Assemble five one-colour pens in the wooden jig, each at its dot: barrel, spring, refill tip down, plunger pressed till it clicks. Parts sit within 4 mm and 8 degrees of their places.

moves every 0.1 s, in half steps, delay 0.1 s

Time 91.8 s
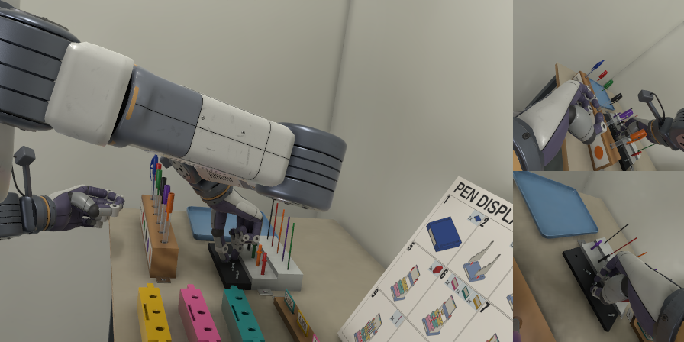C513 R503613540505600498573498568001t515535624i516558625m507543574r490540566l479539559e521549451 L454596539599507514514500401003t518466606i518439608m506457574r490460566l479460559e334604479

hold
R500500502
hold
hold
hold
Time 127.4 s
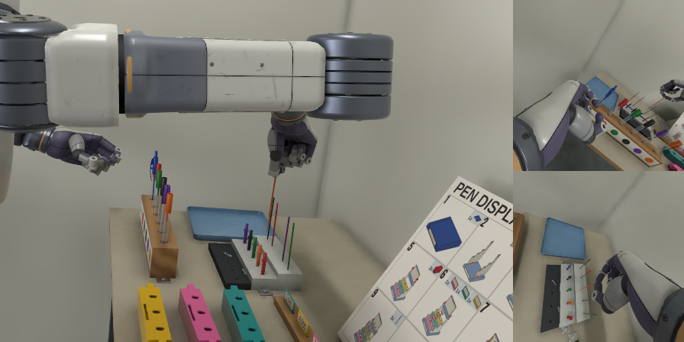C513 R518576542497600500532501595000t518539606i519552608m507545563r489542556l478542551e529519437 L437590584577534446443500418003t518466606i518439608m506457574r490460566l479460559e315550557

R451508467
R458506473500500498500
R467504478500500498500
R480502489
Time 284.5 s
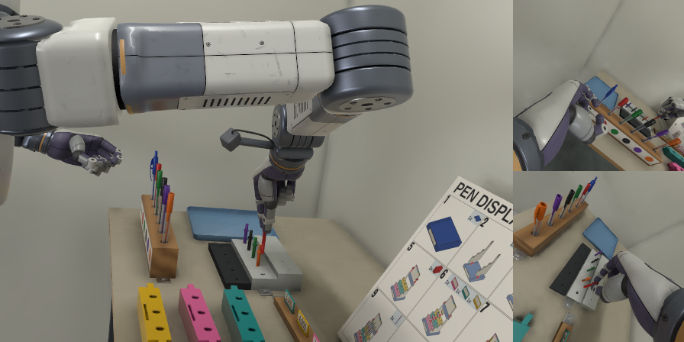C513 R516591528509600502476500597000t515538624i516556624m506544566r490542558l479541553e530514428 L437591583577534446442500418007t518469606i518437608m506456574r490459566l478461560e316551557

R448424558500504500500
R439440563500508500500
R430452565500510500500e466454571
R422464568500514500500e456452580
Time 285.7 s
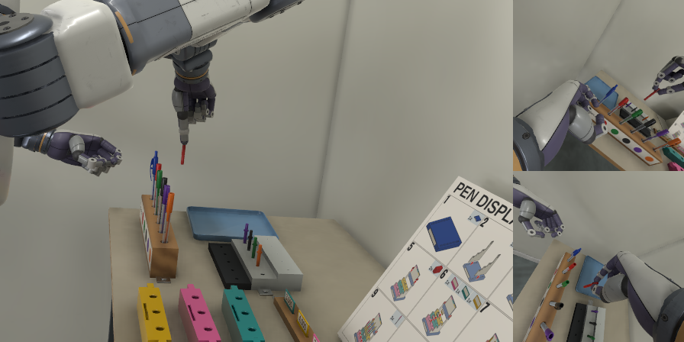C513 R473566566509600500499500600000t515538624i516556624m506544566r490542558l479541553e504493468 L437591584577534445442500418007t518469606i518437608m506456574r490459566l478461560e316551557

R452504543
R464508535e472522534
R473508526e486528526
R486506514e496522513
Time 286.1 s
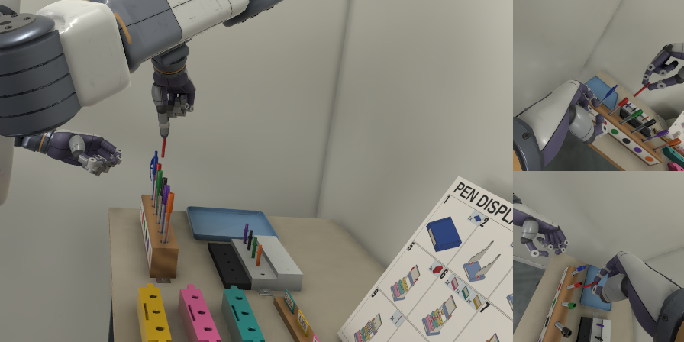C513 R463567575509600500501500600000t515538624i516556624m506544566r490542558l479541553e496496478 L437591584577534446442500418007t518469606i518437608m506456574r490459566l478461560e316551557

R495502505502502500500e501510504
hold
hold
hold
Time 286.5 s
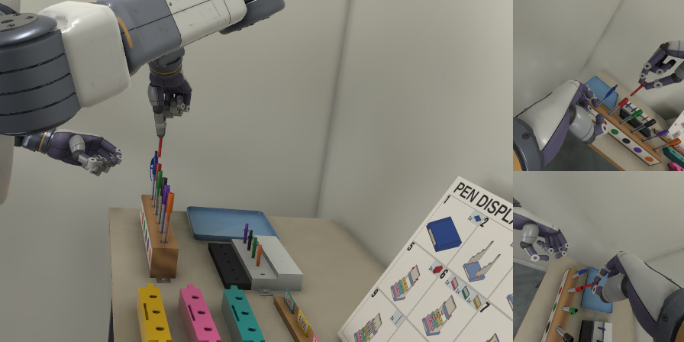C513 R462567576509600501502499600000t515538624i516556624m506544566r490542558l479541553e495499480 L437591584577534446442500418007t518469606i518437608m506456574r490459566l478461560e316551557

hold
R502510498
R502518498504500501500e510516500
R500518498e510518500
R500508500
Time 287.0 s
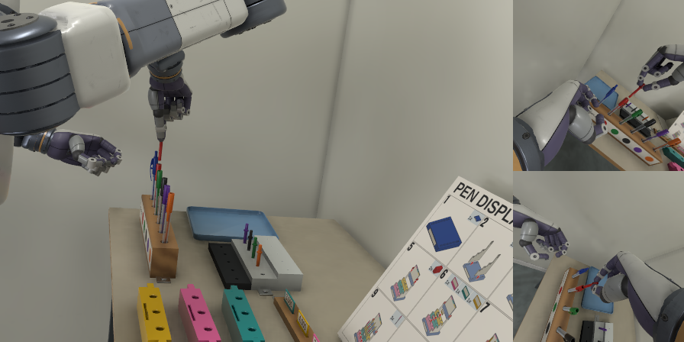C513 R462569576509600502502498600000t515538624i516556624m506544566r490542558l479541553e496500480 L437591584577534446442500418007t518469606i518437608m506456574r490459566l478461560e316551557

hold
hold
hold
R500506500
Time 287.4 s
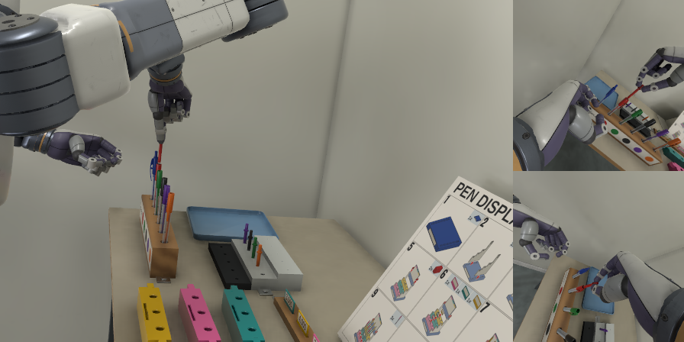C513 R462570576508600502502498600000t515538624i516556624m506544566r490542558l479541553e497501480 L437591584577534446442500418007t518469606i518437608m506456574r490459566l478461560e316551557

R500512500e506516503
R500512500e506516503
Re504510501
hold
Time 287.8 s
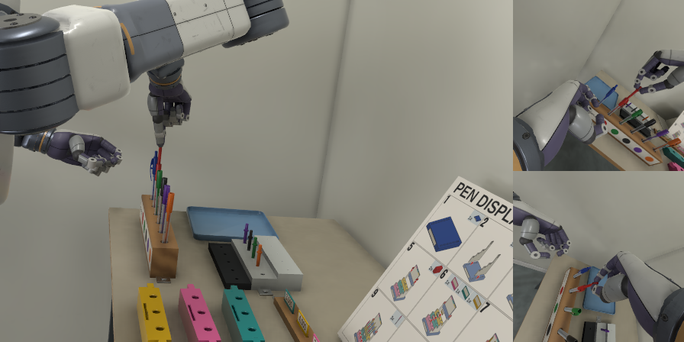C513 R462572576508600502502498600000t515538624i516556624m506544566r490542558l479541553e497503480 L437591584577534446442500418007t518469606i518437608m506456574r490459566l478461560e316551557

hold
hold
R498514500
R498526500e503520505
R498532500e507532505
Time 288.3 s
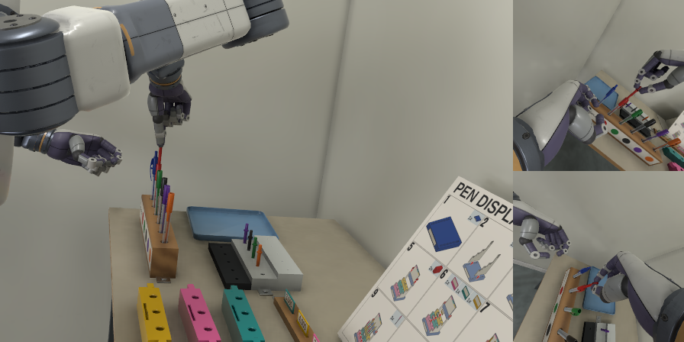C513 R462572576508600502502497600000t515538624i516556624m506544566r490542558l479541553e497504480 L437591584577534446442500418007t518469606i518437608m506456574r490459566l478461560e316551557

R500524500e510532502
R500520500
R500518500
hold
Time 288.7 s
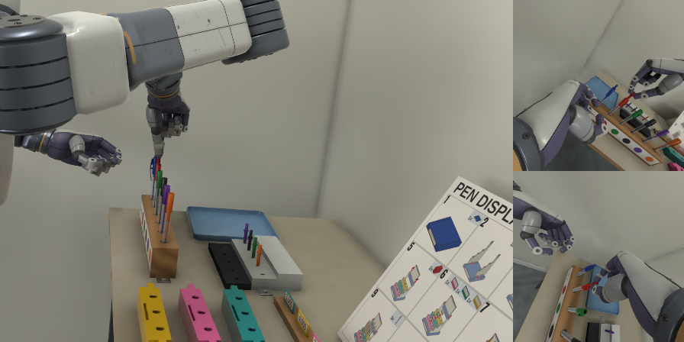C513 R462578576508600502502498600000t515538624i516556624m506544566r490542558l479541553e499509481 L437591584577534446442500418007t518469606i518437608m506456574r490459566l478461560e316551557

hold
R500500500
hold
hold
Rt500502500i500499500
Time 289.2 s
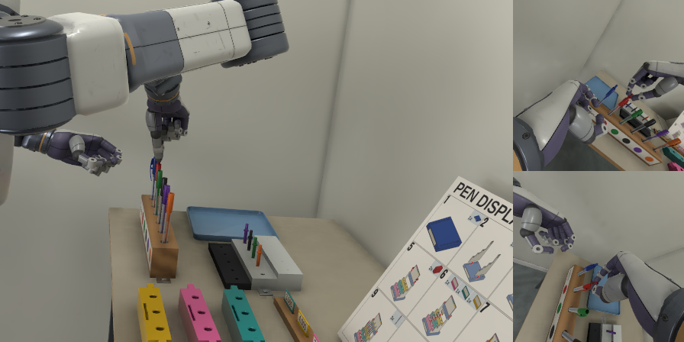C513 R462579576508600502502498600000t515538624i516556624m506544566r490542558l479541553e499510481 L437591584577534446442500418007t518469606i518437608m506456574r490459566l478461560e316551557

Rt500501500i500499500
Rt500498500i500502500
Rt500496500i500504500
Rt500495500
Rt500495500i499503500m500500501r500500501l500500501
Rt500496500i499503500m500499503r500500502l500498503
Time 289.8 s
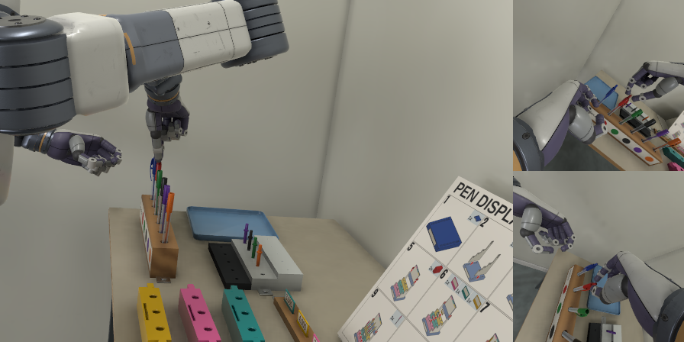C513 R462579576508600502502498600002t515535624i516560625m506544566r490542558l479541553e499510481 L437591584577534446442500418007t518469606i518437608m506456574r490459566l478461560e316551557

Rt500497500m500498504
Ri500503501m500498504r500500502l500498503
Rm500499503r500500502l501499502
Rt500499500m500500502
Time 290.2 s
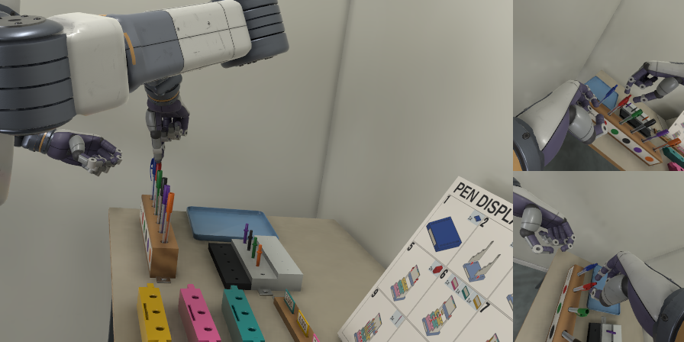C513 R462579576508600502502498600007t515531624i516563625m506542570r490541561l478539556e499510481 L437591584577534446442500418007t518469606i518437608m506456574r490459566l478461560e316551557

Ri499500500m500500502r499500502l501500502
Rm500501502
R502498498t500503501i500496500m500502503r500499504l500501502
R509490493t500503500i500495499m500502501r500499502l500501501
R521482485500498500500t500503500i500497500m500501501r500499502
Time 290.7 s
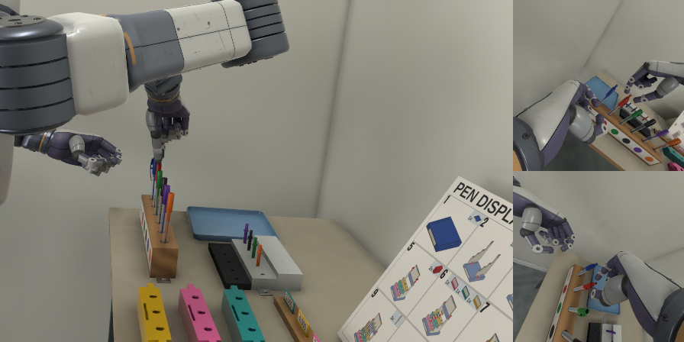C513 R462579576508600502502498600007t515531624i515562626m506543574r490541565l479539559e499510481 L437591584577534446442500418007t518469606i518437608m506456574r490459566l478461560e316551557

R548484469500496500500t500504499i501496499
R570492455498494500500t500501500i500501500m500500501
R588498446498494500500i500501500e561494435
R591500442498492500500e558492431
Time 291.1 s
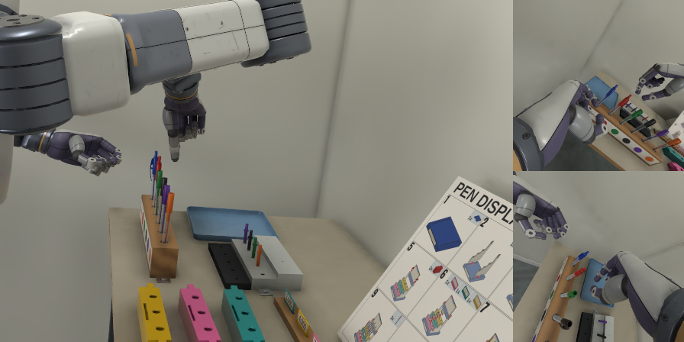C513 R471576570509600502499498600002t515534624i516559625m506544574r490540566l479539559e506509474 L437591584577534445442500418007t518469606i518437608m506456574r490459566l478461560e316551557

R593500440498492500500t500499500
R591500442498492500500
R593500442498494500500
R593502442498494500500e543510422
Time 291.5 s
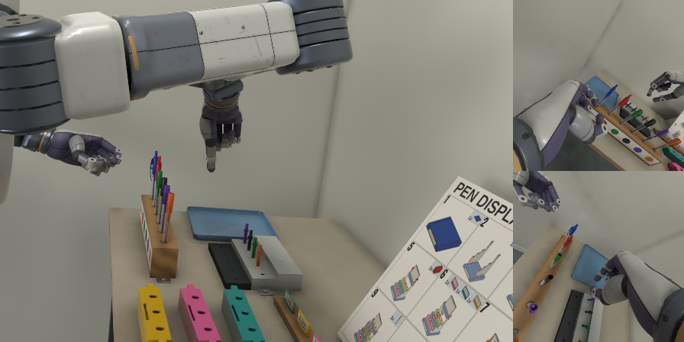C513 R491576557509600502493499600004t515533624i516560625m506544574r490540566l479539559e518509459 L437591584577534446442500418007t518469606i518437608m506456574r490459566l478461560e316551557

R591508442500492500500e536508427
R584522447498492500500
R568544457
R550568470498496500500
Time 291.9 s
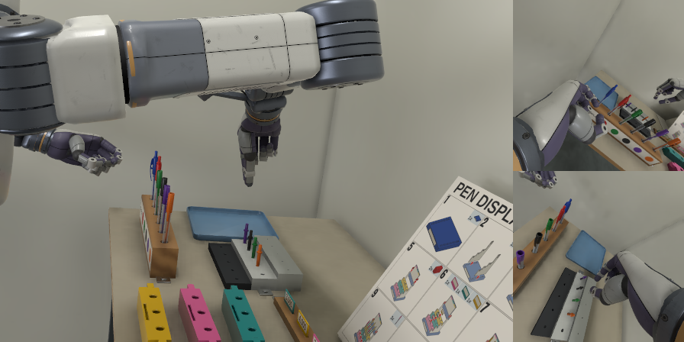C513 R509579546509600502489499599004t515533624i516560625m506544574r490540566l479539559e525511445 L437591584577534446442500418007t518469606i518437608m506456574r490459566l478461560e316551557

R527586484
R511588496e503544505
R500582500e497534516
R498568502
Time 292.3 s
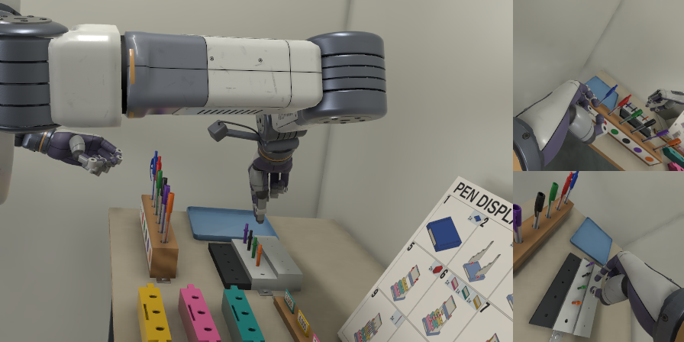C513 R514595543509600501487500599004t515533624i516560625m506544574r490540566l479539559e528520442 L437591584577534446442500418007t518469606i518437608m506456574r490459566l478461560e316551557

R498552500
R500530500
R500516500
R500506500
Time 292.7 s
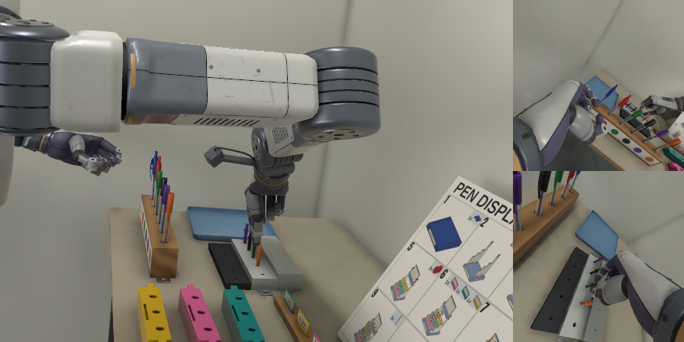C513 R514605543509600501487500599004t515533624i516560625m506544574r490540566l479539559e527525444 L437591584577534446442500418007t518469606i518437608m506456574r490459566l478461560e315551557

hold
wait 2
Rt500504500i500496500
hold
Rt500502500i500498500
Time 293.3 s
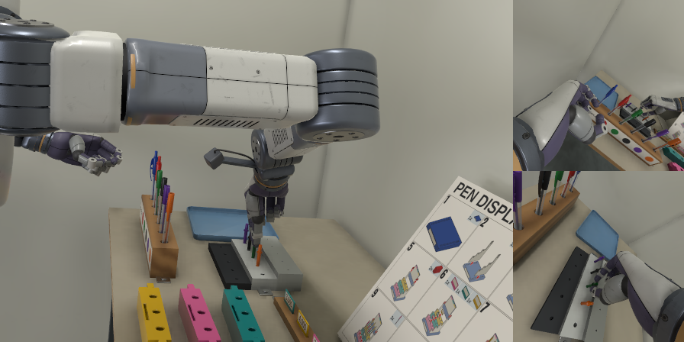C513 R514605543509600501487500599002t515535624i516559625m506544574r490540566l479539559e527525444 L437591584577534446442500418007t518469606i518437608m506456574r490459566l478461560e315551557

Rt500504499i500496499m500500499r500500499l500500499
Rt500501500i500499500r500500501l500500501
Rt500503499i500497499r500500499l501500500
Rt501505498i501495498m500500497r500500497l500500498
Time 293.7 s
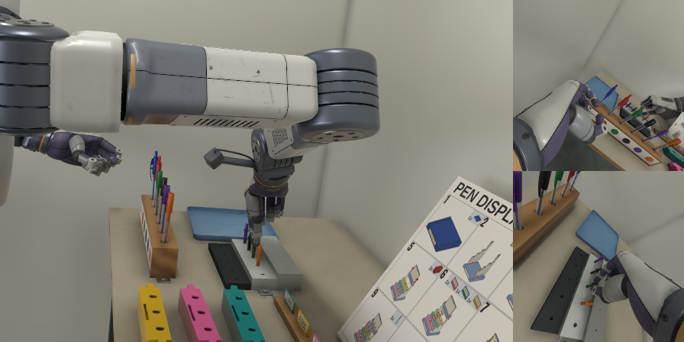C513 R514605543509600501487500599000t515537624i516556625m506544574r490540566l479539559e527525444 L437591584577534446442500418007t518469606i518437608m506456574r490459566l478461560e315551557

Rl501500497
Rm500500497r500500497
Rm500500497r500500497l501501498
Rm500500497l500500498
Rm500500497r500501497l500500498
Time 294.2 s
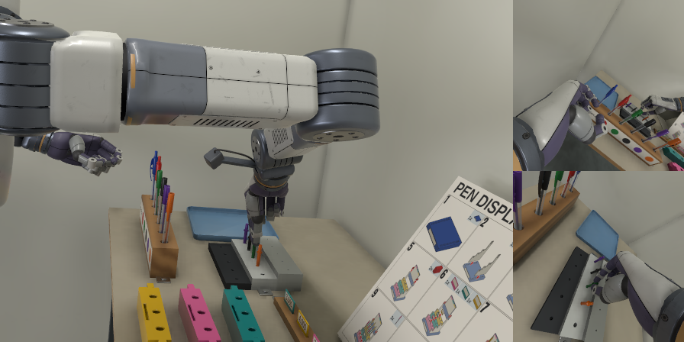C513 R514605543509600501487500599000t516538623i516555625m506544570r490540562l479539556e527525444 L437591584577534446442500418007t518469606i518437608m506456574r490459566l478461560e315551557

Rm500500497l500500498
R500498500
R500484500
R500466500m500500499r500501499l500501499e500474498
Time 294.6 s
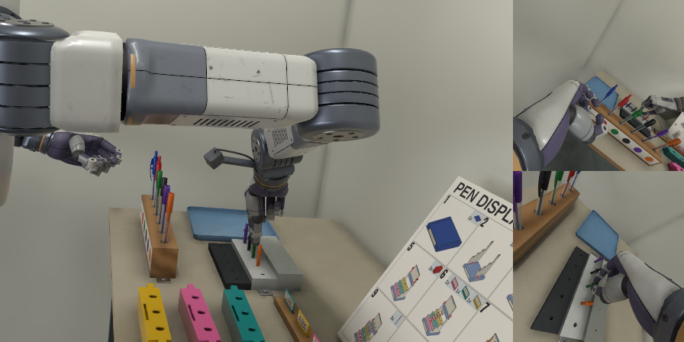C513 R514605543509600501487500599000t516538623i516555625m507544566r490541559l479540554e527525444 L437591584577534446442500418007t518469606i518437608m506456574r490459566l478461560e315551557

R498450502
R493440505
R482426513
R470414521
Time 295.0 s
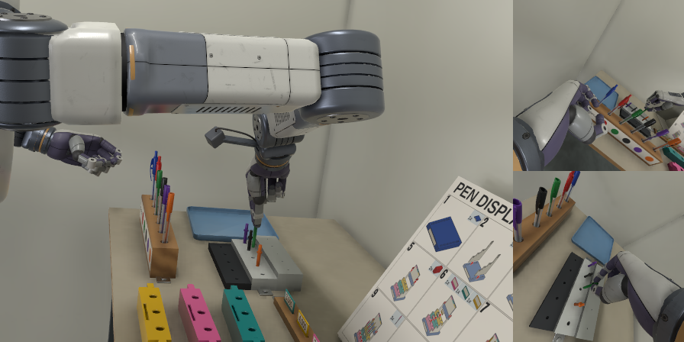C513 R513594544509600501487500599000t516538623i516555625m507544566r490542558l478541553e527520443 L437591584577534446442500418007t518469606i518437608m506456574r490459566l478461560e316551557

R455412527500504500500
R441420529500508500500e478444533
R424434532500514500500e470444546
R414448532500518500500
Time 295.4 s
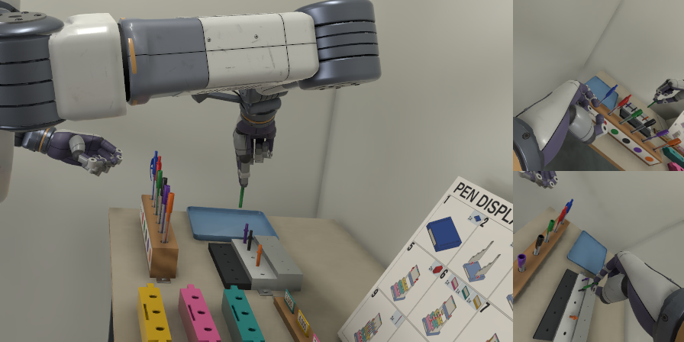C513 R503577549509600501491500600000t516538623i516555625m507544566r490542558l478541553e525511447 L437591584577534446442500418007t518469606i518437608m506456574r490459566l478461560e316551557

R405460533500520500500
R405462535500522500500
R403468535500522500500e446464566
R405470533500522500500
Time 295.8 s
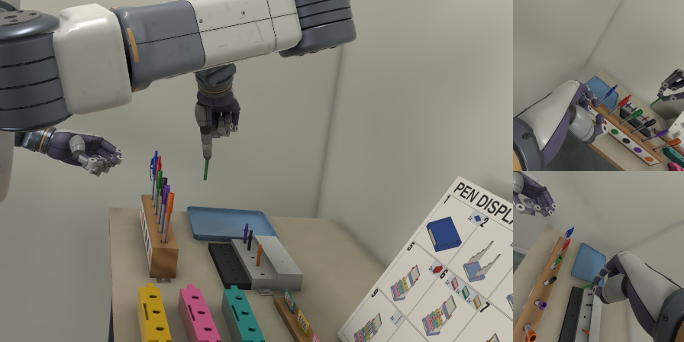C513 R487570555509600500503500600000t516538623i516555625m507544566r490542558l478541553e517503458 L437591584577534445442500418007t518469606i518437608m506456574r490459566l478461560e316551557

R414482530500516500500
R427494526500510500500
R448506522
R463508516
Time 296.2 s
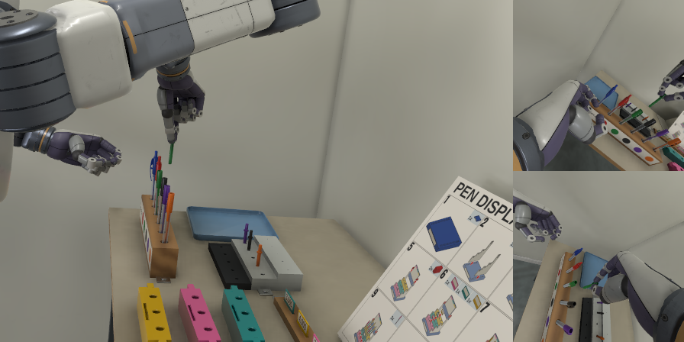C513 R468566562510600499515500599000t516538623i516555625m507544566r490542558l478541553e507499470 L437591584577534445442500418007t518469606i518437608m506456574r490459566l478461560e316551557

R480506509
R491502503
hold
hold
hold
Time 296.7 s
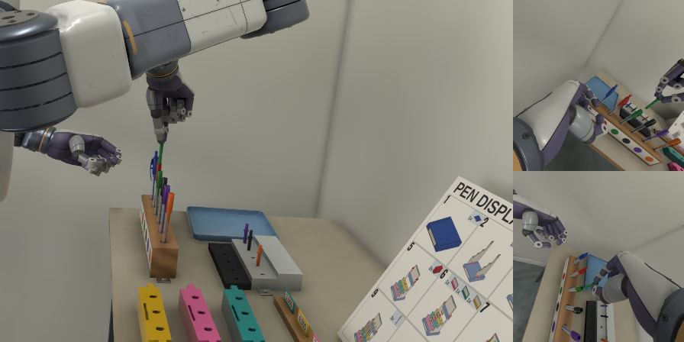C513 R464567563509600499515500599000t516538623i516555625m507544566r490542558l478541553e503499473 L437591584577534446442500418007t518469606i518437608m506456574r490459566l478461560e316551557

hold
R500504498504500499500
R498508498507500497500e501492496
R499510496509498497500
R497508495509498497500
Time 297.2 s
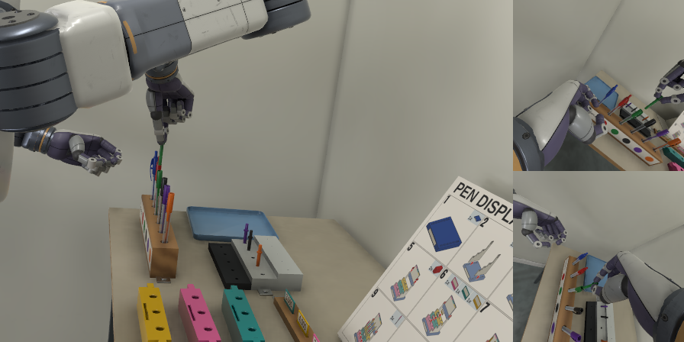C513 R464568563510599501515497599000t516538623i516555625m507544566r490542558l478541553e504499473 L437591584577534446442500418007t518469606i518437608m506456574r490459566l478461560e316551557

R499510496509500497500
R498508498507500497500
R500506500504500499500
R500502500
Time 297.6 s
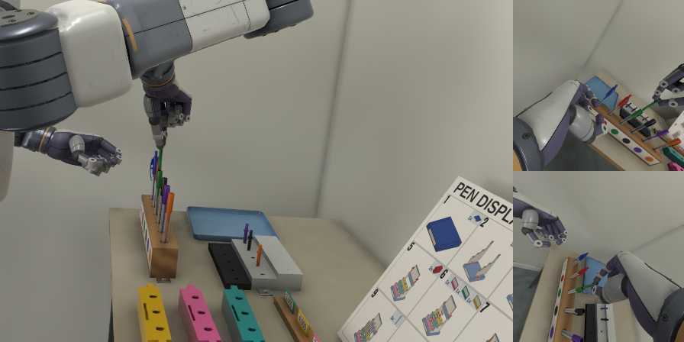C513 R464570563512599507514492599000t516538623i516555625m507544566r490542558l478541553e504499472 L437591584577534446442500418007t518469606i518437608m506456574r490459566l478461560e316551557

hold
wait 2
R502500500500498500500
hold
hold
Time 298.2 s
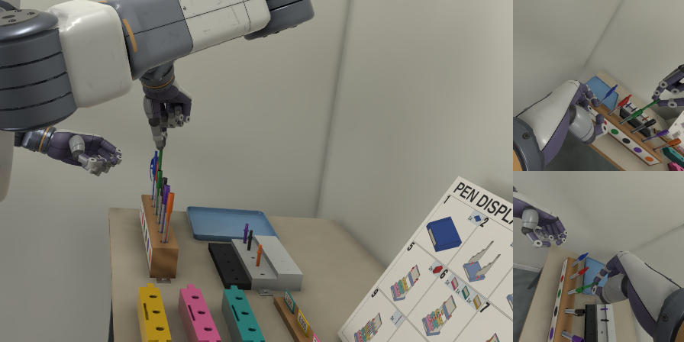C513 R464570563512599508514491599000t516538623i516555625m507544566r490542558l478541553e505499472 L437591584577534446442500418007t518469606i518437608m506456574r490459566l478461560e316551557

hold
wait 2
R500506500
R500512500
R500512500
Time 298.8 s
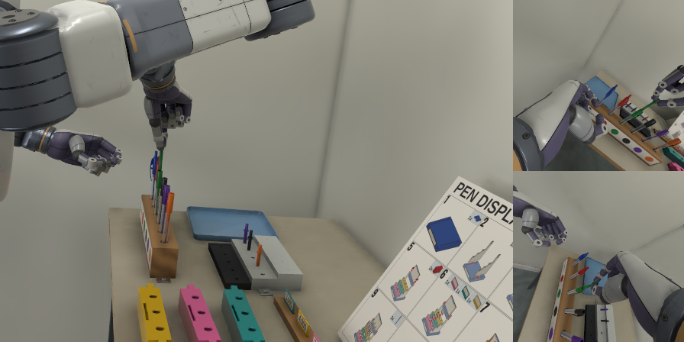C513 R464571563512599508513491599000t516538623i516555625m507544566r490542558l478541553e505500472 L437591584577534446442500418007t518469606i518437608m506456574r490459566l478461560e316551557

hold
hold
hold
R498514500
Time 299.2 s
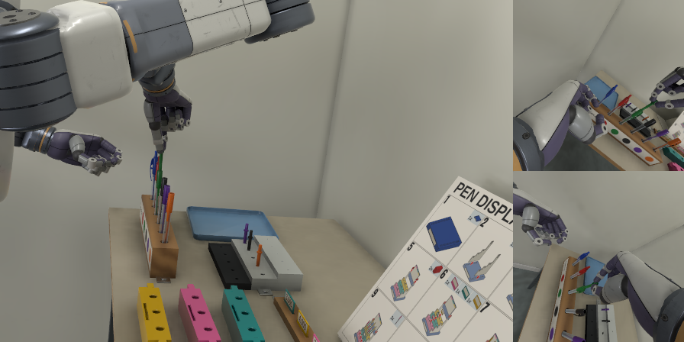C513 R464572563512599508513491599000t516538623i516555625m507544566r490542558l478541553e505501472 L437591584577534446442500418007t518469606i518437608m506456574r490459566l478461560e316551557

R498526500
R498530500
R500522500
R500520500
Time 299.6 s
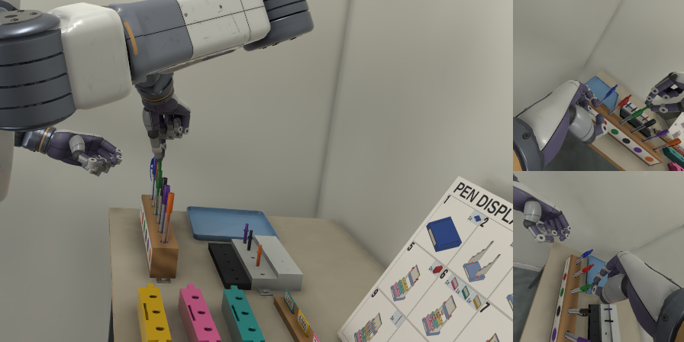C513 R464576563512599508513491599000t516538623i516555625m507544566r490542558l478541553e505503473 L437591584577534446442500418007t518469606i518437608m506456574r490459566l478461560e316551557

R502520500
hold
hold
hold
